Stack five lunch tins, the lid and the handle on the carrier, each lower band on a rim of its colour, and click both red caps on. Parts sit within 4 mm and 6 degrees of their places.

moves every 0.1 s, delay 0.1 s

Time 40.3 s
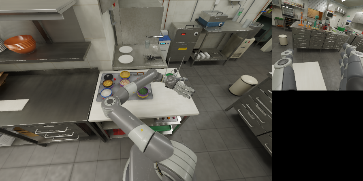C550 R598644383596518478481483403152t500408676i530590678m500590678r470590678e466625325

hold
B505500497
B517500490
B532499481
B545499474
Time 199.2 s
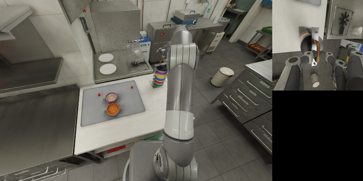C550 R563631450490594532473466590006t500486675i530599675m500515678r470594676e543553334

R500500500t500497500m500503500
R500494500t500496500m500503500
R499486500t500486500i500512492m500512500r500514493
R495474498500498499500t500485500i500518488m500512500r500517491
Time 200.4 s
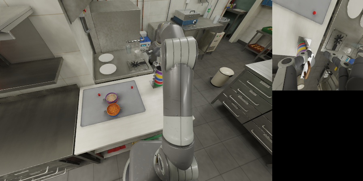C550 R529629441486594531443467575039t500468675i530624657m500530678r470625657e532543323

R452519487501487497500
R452519486501487497500
R452518486501487497500e483499495
R453518486501486497500e483501496
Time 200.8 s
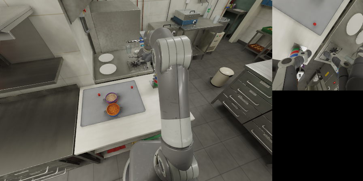C550 R508637434485594530427469561039t500468675i530624657m500530678r470625657e525542320

R452519486501486497500e484502498
R453519487502487497500
R453519487502487497500
R452519486502487497500
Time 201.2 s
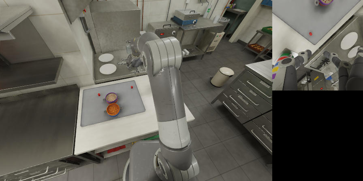C550 R487646428484594529415472544039t500468675i530624657m500530678r470625657e518543319

R452518486502487496500
R452518486502487496500
R452519487502486496500
R453519487502486496500
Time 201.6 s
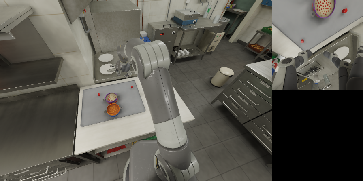C550 R465654422484595528406477524039t500468675i530624657m500530678r470625657e509547320

R453518487503487497500
R452518486503487497500
R453519486503486496500e473514499
R452519486503486496500
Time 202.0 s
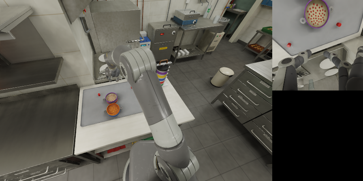C550 R444663416484595528402482503039t500468675i530624657m500530678r470625657e498553320

R452519486503487496500
R453519487503487496500
R454520487503486496500
R455522487504486496500
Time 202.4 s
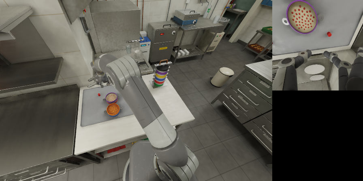C550 R422672410484595529402489481039t500468675i530624657m500530678r470625657e487562320

R458524488504486497500
R469526491503488498500
R482525495502491498500
R492519498502495500500
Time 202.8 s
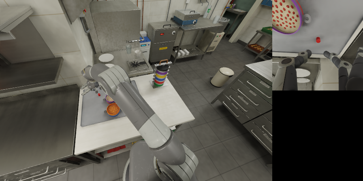C550 R408683406484594530407495463039t500468675i530624657m500530678r470625657e479572321

R499513499501498501500
R501506500
R501503500
hold
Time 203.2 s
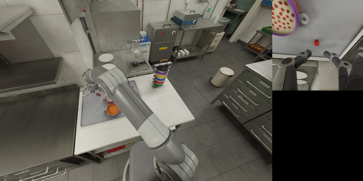C550 R407687406482594530408495462039t500468675i530624657m500530678r470625657e478573321

hold
hold
R501506500t500503500m500496500
R501514500t500504500
R501523500m500495500
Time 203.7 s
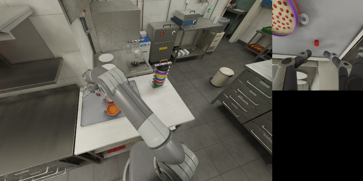C550 R408689406482594530408495462037t500469675i530624657m500529678r470625657e478575322

R500528500t500504500m500496500
R500525500t500504500m500496500
R500516500m500496500
R501507500t500504500m500496500
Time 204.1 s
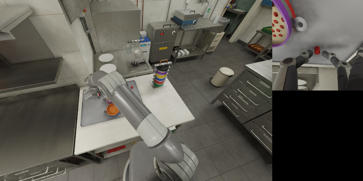C550 R408700405483594530408495462027t500473675i530624657m500524678r470625657e476581324

Rt500504500m500496500
Rm500496500
Rt500504500m500496500
Rm500495500
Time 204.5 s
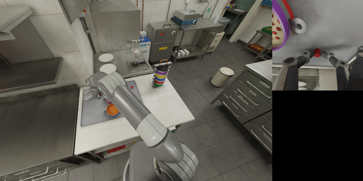C550 R408701406482594530408495462019t500477675i530624657m500519678r470625657e476581324

Rt500504499m500493497
Rt500514494i500496503m500476489r500497503
Rt500525488i500493506m500462478r500493506
Rt500528486i500493506m500460476r500491507
Rt500523490i500492506m500466482r500492506
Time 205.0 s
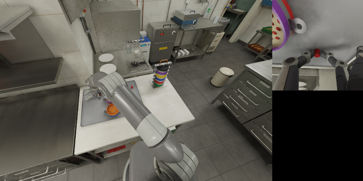C550 R408701406482594530408495462014t500479675i530620661m500516677r470621661e476581324

Rt500517493i500492506m500473488r500492506
Rt500511496i500492506m500481492r500492505
Ri500492505r500492505
Ri500492505m500481492r500492505
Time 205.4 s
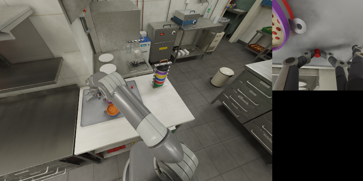C550 R408701406482594530408495462015t500479675i530611668m500517677r470610668e476581324

Ri500493504r500492505
Rt500512496i500493504r500492505
R500499500i500494503r500492504
R500494500
